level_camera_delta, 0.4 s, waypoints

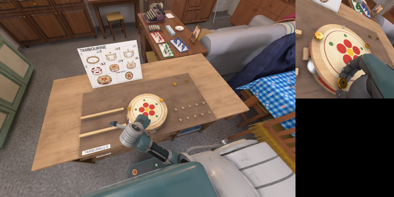R -43 644 218, 1 100 0, 36 0 93, 23, tips 15 27 125, 23 66 126, 6 65 126, -11 43 56, -22 42 51. Base. Camera 723, 0 84 54, 100 0 0

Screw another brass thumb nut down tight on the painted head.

R501499501499398500508t500497500i500505500m500505500r501497506l500498505 B500500500
